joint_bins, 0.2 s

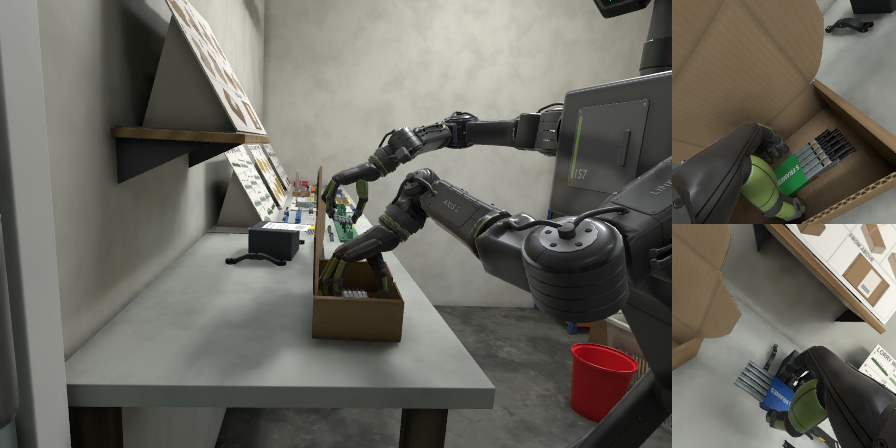R joints 93 70 -103 120 40 -55 69, 513 -289 979, 21 0 -98, 98 0 21, 39, tips 15 13 124, 21 67 125, 4 67 126, -12 64 121, -27 62 109. L joints 57 14 -74 97 20 -92 66, 507 -3 878, 4 11 -99, -100 5 -3, 64, tips 15 1 123, 22 -78 125, 4 -77 125, -12 -75 122, -29 -71 111. Torso joints 433. Base. Camera 592 681 1144, -7 -98 -19, -100 6 5

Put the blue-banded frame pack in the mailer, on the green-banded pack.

128 128 128 128 128 128 128 63 128 128 128 128 128 128 128 128 128 128 128 128 128 128 128 129 129 129 132 129 124 128 182 128 121 129 127 129 129 128 128 128 129 128 128 128 127 127 128 128 128 128
